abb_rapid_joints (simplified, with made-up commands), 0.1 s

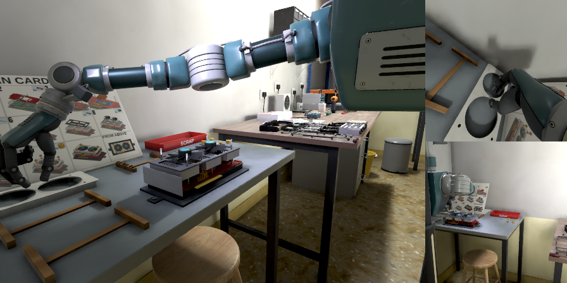R joints 78 -6 -81 37 100 -58 -45, 645 195 44, -1 0 -100, 18 98 0, 18, tips 15 31 124, 23 63 125, 6 63 125, -10 40 66, -22 39 60. Torso joints 594. Base. Camera 99 415 213, 47 -86 -22, -88 -47 -3
MoveAbsJ [78.1,-5.9,-81.5,36.9,100.5,-58.2,-45.3], v10, fine, tool0;
g_MoveTo 17.7;
Set_thumb [15.0,30.6,124.0];
Set_index [23.3,63.1,125.5];
Set_middle [6.2,63.5,124.9];
Set_ring [-9.9,40.2,65.9];
Set_little [-21.6,39.0,60.0];
Set_torso [593.6];
Set_base [0.0,0.0,0.0];

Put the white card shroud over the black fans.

MoveAbsJ [78.1,-5.5,-81.5,37.5,100.4,-58.1,-44.9], v30, fine, tool0;
g_MoveTo 17.5;
Set_thumb [15.2,31.0,123.8];
Set_index [23.6,62.9,124.9];
Set_middle [6.1,63.0,124.8];
Set_ring [-10.7,40.3,65.8];
Set_little [-21.0,39.1,59.4];
Set_base [-0.1,0.0,0.0];
